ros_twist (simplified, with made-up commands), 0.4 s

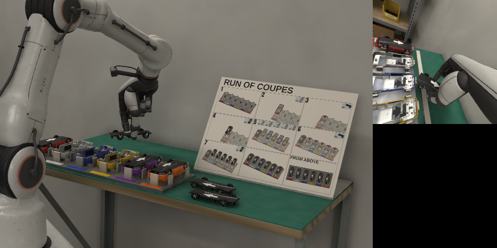R 527 384 80, 2 1 -100, 13 99 1, 26, tips 21 35 176, 21 100 178, 9 64 89, -14 61 80, -31 59 72. Base. Camera -260 -1224 497, 51 83 -21, 86 -51 5

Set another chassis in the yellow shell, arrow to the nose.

twist: {linear: {x: -0.128, y: -0.153, z: -0.001}, angular: {x: 0.01, y: 0.01, z: 1.24}}
gripper: {position: 0.010}
thumb: {thumb_x: 0.000, thumb_y: 0.000, thumb_z: 0.000}
index: {index_x: 0.000, index_y: 0.000, index_z: 0.000}
middle: {middle_x: 0.000, middle_y: 0.000, middle_z: 0.000}
ring: {ring_x: 0.000, ring_y: 0.000, ring_z: 0.000}
little: {little_x: 0.000, little_y: 0.000, little_z: 0.000}
cmd_vel: {linear: {x: 0.000, y: 0.000}, angular: {z: 0.000}}
